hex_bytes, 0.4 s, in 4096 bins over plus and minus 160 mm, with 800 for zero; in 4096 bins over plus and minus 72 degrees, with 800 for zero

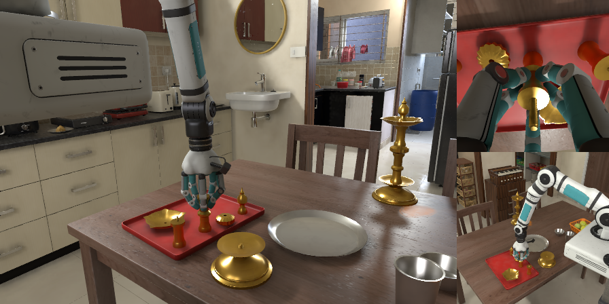R -76 346 808, 0 100 -1, -97 0 23, 20, tips 0 -18 147, 18 -6 147, 10 15 147, -10 14 147, -17 -5 146. Base. Camera 430, -1 25 97, 100 3 0

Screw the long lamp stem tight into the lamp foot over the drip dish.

83C7BD6657F57FD7D5F888008287F37CC8197DC7E37DA7E38247D97E783C8097DD800800800
